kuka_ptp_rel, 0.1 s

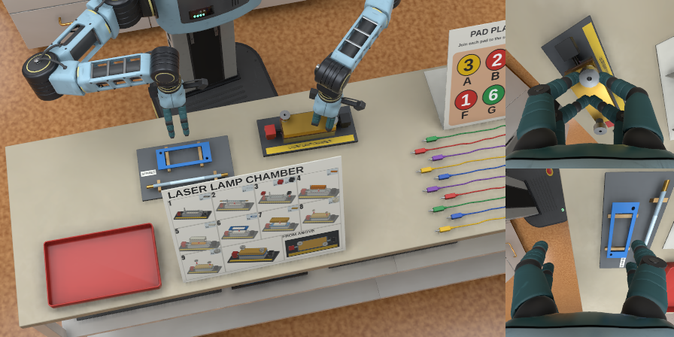R joints 99 62 -77 130 -74 103 -97, 348 -197 935, 1 0 -100, 98 -21 1, 112, tips 19 -66 131, 19 66 131, -19 66 131, -19 -66 131. L joints 100 41 -91 96 -82 94 15, 492 163 893, 0 0 -100, 77 -64 0, 21, tips 19 18 131, 19 -20 131, -19 -6 126, -19 6 127. Torso joints 562. Base. Camera 1239 -310 2625, -36 13 -92, 36 93 -1

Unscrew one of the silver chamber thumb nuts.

R: PTP_REL {A1 0.00, A2 0.02, A3 0.00, A4 0.06, A5 0.00, A6 -0.02, A7 0.03}
L: PTP_REL {A1 0.11, A2 -0.52, A3 -0.25, A4 -1.06, A5 0.07, A6 -0.21, A7 11.85}
L: GRIP(6.5)
